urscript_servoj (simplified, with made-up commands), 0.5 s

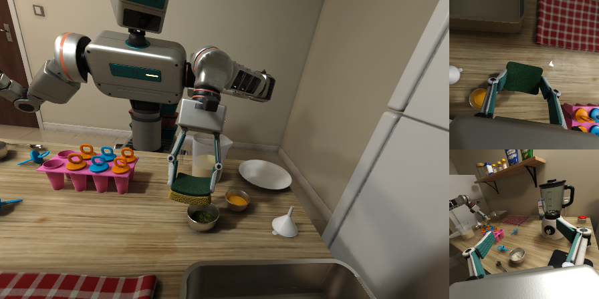R joints 9 43 68 126 -92 84 -51, 488 -494 288, 84 54 -7, 54 -84 3, 144. L joints 119 40 -83 81 108 -95 -118, 805 285 128, 41 -7 -91, -15 -99 1, 79. Torso joints 127. Camera 1195 282 404, -89 15 -43, 9 98 15
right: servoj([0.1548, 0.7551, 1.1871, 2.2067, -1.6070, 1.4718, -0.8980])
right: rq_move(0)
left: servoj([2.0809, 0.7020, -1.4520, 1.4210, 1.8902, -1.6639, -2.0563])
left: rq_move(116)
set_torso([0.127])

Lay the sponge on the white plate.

right: servoj([0.1523, 0.7539, 1.1849, 2.2067, -1.6091, 1.4714, -0.8989])
left: servoj([2.0796, 1.0048, -1.4485, 1.5729, 1.9059, -1.6869, -2.0507])
left: rq_move(119)
